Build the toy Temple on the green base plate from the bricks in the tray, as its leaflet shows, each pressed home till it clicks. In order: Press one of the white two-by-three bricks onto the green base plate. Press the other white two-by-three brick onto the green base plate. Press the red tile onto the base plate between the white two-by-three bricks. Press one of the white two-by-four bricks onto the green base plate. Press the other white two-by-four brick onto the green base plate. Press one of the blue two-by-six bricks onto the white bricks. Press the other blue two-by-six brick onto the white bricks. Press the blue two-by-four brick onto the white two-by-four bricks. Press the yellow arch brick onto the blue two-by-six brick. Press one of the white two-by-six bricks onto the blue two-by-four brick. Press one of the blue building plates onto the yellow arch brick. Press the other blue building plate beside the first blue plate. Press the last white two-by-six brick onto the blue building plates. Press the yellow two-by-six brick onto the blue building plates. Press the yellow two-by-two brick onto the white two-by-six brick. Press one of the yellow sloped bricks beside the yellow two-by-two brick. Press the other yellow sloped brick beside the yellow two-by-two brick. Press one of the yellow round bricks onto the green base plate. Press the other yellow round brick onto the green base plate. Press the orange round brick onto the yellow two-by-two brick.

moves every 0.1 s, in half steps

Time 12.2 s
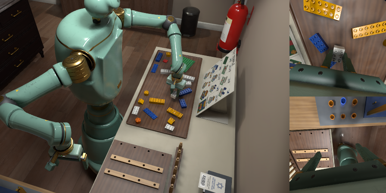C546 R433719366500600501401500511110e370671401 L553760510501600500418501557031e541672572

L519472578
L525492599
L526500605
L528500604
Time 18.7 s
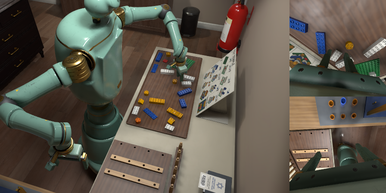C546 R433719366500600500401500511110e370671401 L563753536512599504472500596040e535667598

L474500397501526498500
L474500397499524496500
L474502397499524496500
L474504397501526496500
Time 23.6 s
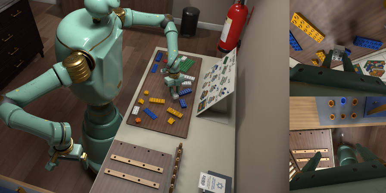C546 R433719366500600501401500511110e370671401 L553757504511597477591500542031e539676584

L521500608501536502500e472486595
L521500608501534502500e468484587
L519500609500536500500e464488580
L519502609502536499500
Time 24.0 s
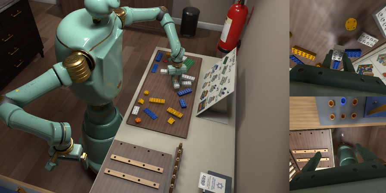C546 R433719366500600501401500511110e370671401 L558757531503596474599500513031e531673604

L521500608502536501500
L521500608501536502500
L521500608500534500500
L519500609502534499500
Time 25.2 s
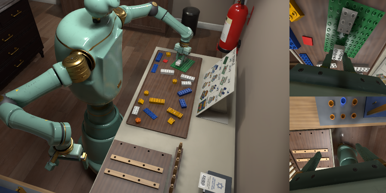C546 R433719366500600500401500511110e370671401 L570762593485596478583500445031e517674622

L503516512
hold
hold
hold
L500504500498502499500
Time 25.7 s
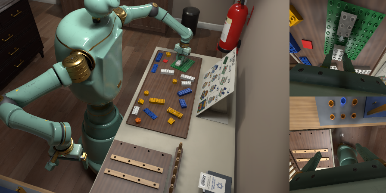C546 R433719366500600500401500511110e370671401 L570764595485597479582500443031e517675622

L498508501496504499500
L498508501
L498506501498502501500
L498504501
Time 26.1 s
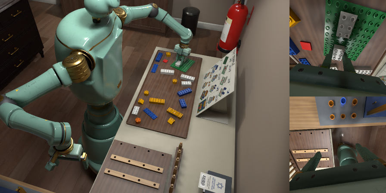C546 R433719366500600500401500511110e370671401 L570766595485596477581499441031e517677621

L500502500
L500504500
L500506500
L500510500
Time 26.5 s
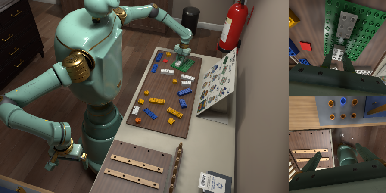C546 R433719366500600500401500511110e370671401 L570766595485596477581498441031e517677621

L500516500
L500518500
L500518500
L500516500
hold
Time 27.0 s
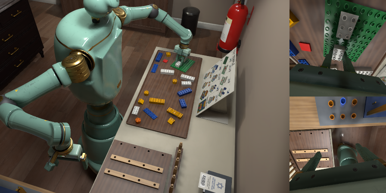C546 R433719366501600501401501511110e370671401 L570767595485596477581498441031e518678620

L500508500
L500502500
hold
hold
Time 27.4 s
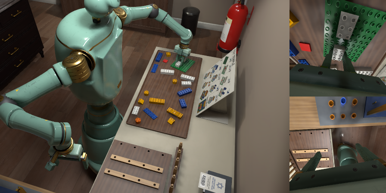C546 R433719366500600500401500511110e370671401 L570767595485596477581498441031e517677621

hold
L500500500500500500514
hold
hold
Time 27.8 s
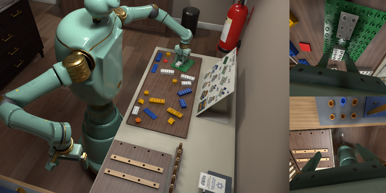C546 R433719366500600500401500511110e370671401 L570767595485596477581498441045e517677621

hold
L498492499
L498480499
L489466507503498497500
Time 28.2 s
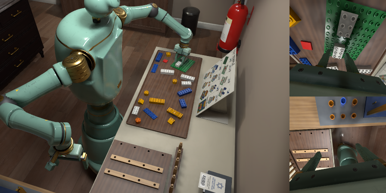C546 R433719366500600500401500511110e370671401 L570765594485596477581498441045e517676622

L474456517509498494500
L448464529514496492500
L422484542520496488500
L414504548522496488500
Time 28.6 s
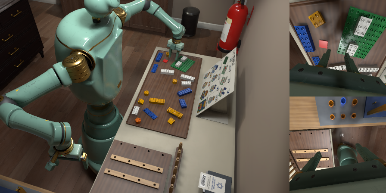C546 R433719366500600500401500511110e370671401 L559758601492599487582499443045e504670632

L419514545520496488500
L440518533516496491500
L465522518511498495500
L484518509505498497500
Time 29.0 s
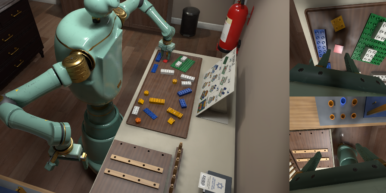C546 R433719366500600500401500511110e370671401 L546763608500600500584500445045e494667638

L495508503
hold
hold
hold
L504506499
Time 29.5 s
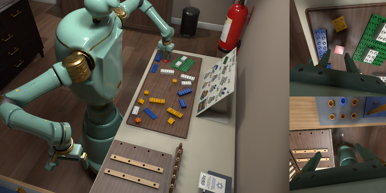C546 R433719366500600500401500511110e370671401 L545763608500600500584499446045e493667638

L506514498
L506522500
L504528501
L502526499
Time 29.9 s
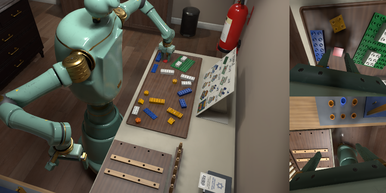C546 R433719366500600500401500511110e370671401 L547768608500600500584500446045e496669637

L500518500
hold
hold
hold
L500500500500500500460
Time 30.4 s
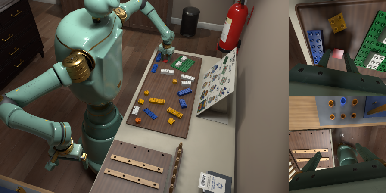C546 R433719366500600500401500511110e370671401 L547770608500600500584500446045e497670636

L500500500500500500460
L500500500500500500460
L498500501500500500490
L498492501500500500490
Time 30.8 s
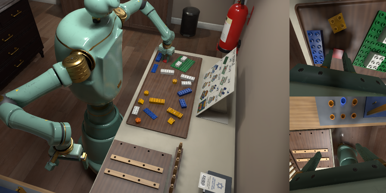C546 R433719366500600500401500511110e370671401 L547770608500600500584500446031e497670636

L500480500500500500490
L508464500
L519446501
L546448502501502502500
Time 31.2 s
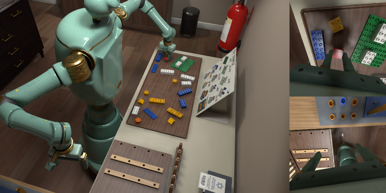C546 R433719366500600500401500511110e370671401 L549763608501600500584499446031e495668637

L580466503501506502500
L592494502e561514467
L577520502500504500500e560516463
L551532503501504498500e544516470
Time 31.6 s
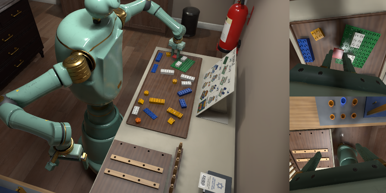C546 R433719366500600500401500511110e370671401 L564760609499600499582500443031e507670631

L519534503
L502524501
hold
hold
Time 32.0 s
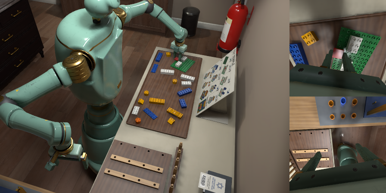C546 R433719366500600500401500511110e370671401 L569766609500600500581500442031e510672628

L500500500
hold
L501502498498500501500
L506506492
L508508492499500502500
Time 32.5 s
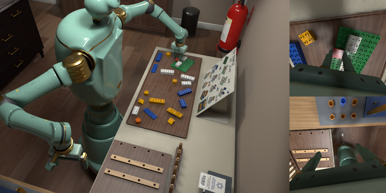C546 R433719366500600500401500511110e370671401 L569767608500600499581500442031e511673628

L505508495
L501506498
L500504500
hold
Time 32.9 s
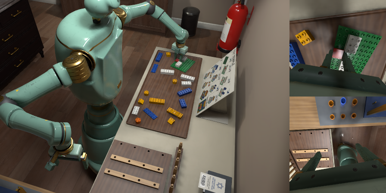C546 R433719366500600500401500511110e370671401 L570768607499600499581500442031e512674626

L498504501
hold
L498504501
L500508500498500501500
L500514500
L500516500500500500500
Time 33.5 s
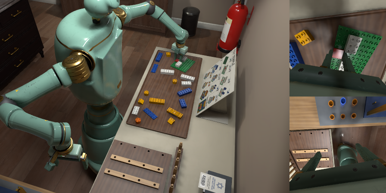C546 R433719366501600501401500511110e370671401 L570769607499600498582500442031e512674626

L500516500
L498516501
hold
L498512501
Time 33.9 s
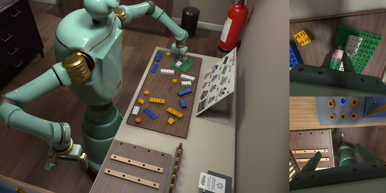C546 R433719366501600501401500511110e370671401 L570769607500600498582499442031e512674626

L498506501
L498504501
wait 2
L500502500
L500500500501500502510
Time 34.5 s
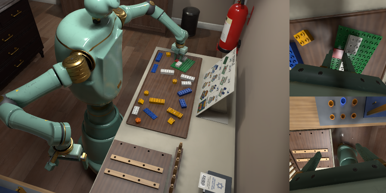C546 R433719366500600500401500511110e370671401 L570769607500600498582499442031e512674626

L500500500501500502508
hold
hold
hold
L498496501
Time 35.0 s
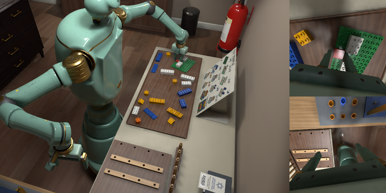C546 R433719366500600500401500511110e370671401 L570769607499600499582500442039e512674626

L498490501502500499500
L501486502
L501486502502500499500
hold
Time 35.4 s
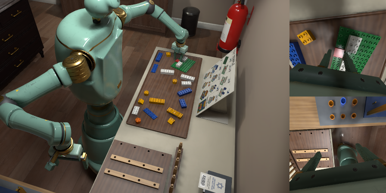C546 R433719366500600500401500511110e370671401 L570766608500600500582500442039e511673627

hold
hold
L500500500500500500461
hold
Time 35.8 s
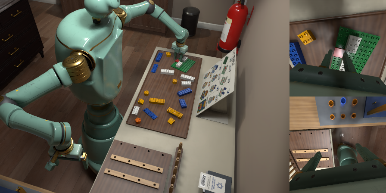C546 R433719366500600500401500511110e370671401 L570766608500600500582500442035e511673627

hold
hold
L498502501
L498506501
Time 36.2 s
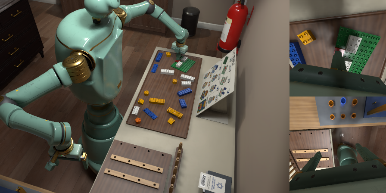C546 R433719366500600500401500511110e370671401 L570767608500600500582500442000e511673627

L500510500
L500510500
L500510500
L500510500
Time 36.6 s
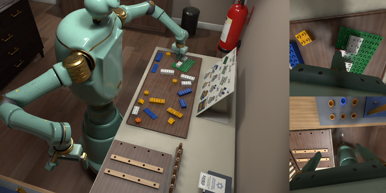C546 R433719366500600501401500511110e370671401 L570768608500600500582500442000e512674627

L500512500
hold
L500506500
L500496500
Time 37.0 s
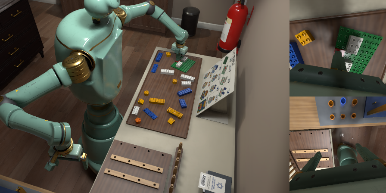C546 R433719366500600500401500511110e370671401 L570768608500600500582500442000e512674626

L500492500
L500492500
hold
hold
hold
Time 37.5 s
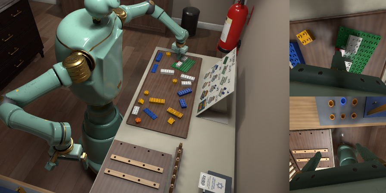C546 R433719366500600500401500511110e370671401 L570767607500600500582500442000e512674627

L500486500
L499472498500502500540
L501458481500510500540
L504454462500520500539
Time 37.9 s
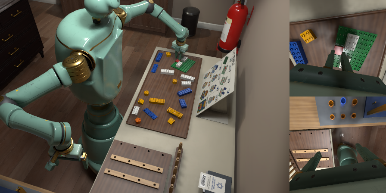C546 R433719366500600500401500511110e370671401 L570762606500600500580500440036e510672628

L506466438500528500500
L509482419500534500500
L511490412500536500500e535500470
L511494410500536500500e543500461
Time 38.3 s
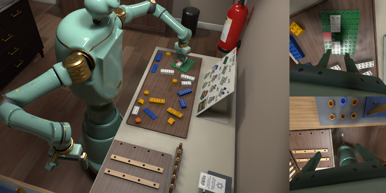C546 R433719366500600500401500511110e370671401 L572757590500600500563500422045e515671624

L511496410500536500500
L509498411500536500500
L509502411501536502500
L509506411501536502500
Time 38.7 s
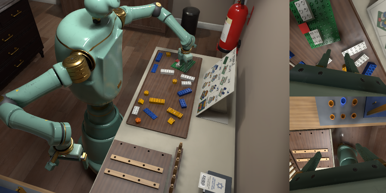C546 R433719366500600500401500511110e370671401 L574756570500600500539500408045e524673614

L511508410500536500500
L511508412498536499500
L509512417498534501500
L507516428500530500500
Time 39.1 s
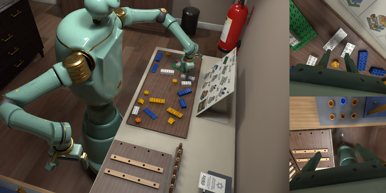C546 R433719366500600500401500511110e370671401 L576759551499600500512500401045e532677601

L505518449499522498500
L503518472499514498500
L502512491500508500500
hold
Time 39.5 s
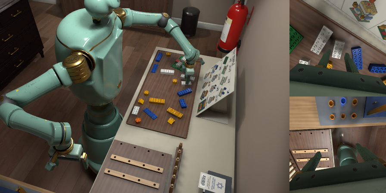C546 R433719366500600500401500511110e370671401 L577763543500600500500500400045e535680595

L500498500
hold
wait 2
L501506502
L502514501e501500496
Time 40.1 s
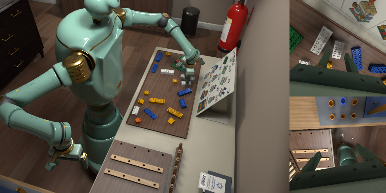C546 R433719366500600500401500511110e370671401 L577763543500600500500500400045e535680595

L502522501
L502524501
L500522500
L500516500
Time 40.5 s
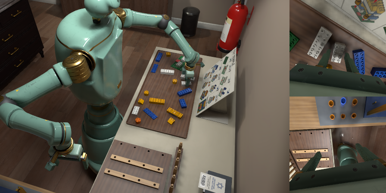C546 R433719366500600500401500511110e370671401 L578767543499600500500500400045e535682593

hold
hold
L500500500499500498460
L500500500499500498460
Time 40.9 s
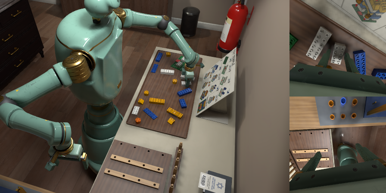C546 R433719366500600500401500511110e370671401 L578769543500600500500500400040e535682593

L498500501500500500460
hold
L500496500
L500486500
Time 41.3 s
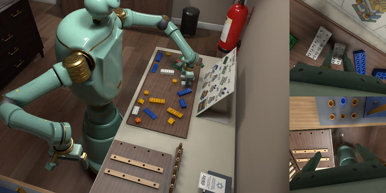C546 R433719366500600500401500511110e370671401 L578769543500600500500500400031e535682593

L501472502500498500500
L503454510500490500500
L506444521500482500500
L513460548500472500500
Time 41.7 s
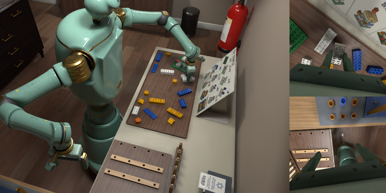C546 R433719366500600500401500511110e370671401 L579760545501600500507500400031e534678597

L519484571501466502500
L522498581499464502500
L522500583500464500500
L522500583501464498500e485492529
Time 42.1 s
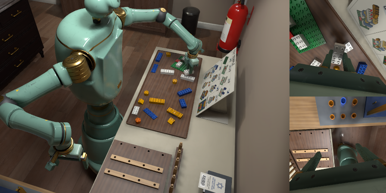C546 R433719366500600500401500511110e370671401 L584758564500600500537500407031e531676605

L522502583501464498500e488492524
L522504581500464500500e490498517
L522506581500464500500
L522506583500464500500
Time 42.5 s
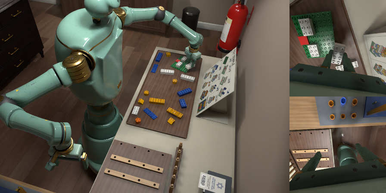C546 R433719366500600500401500511110e370671401 L589759583500600500561500421031e528675609

L522508581500464500500
L520512575499464498500
L518516568501468498500
L512518546502478499500
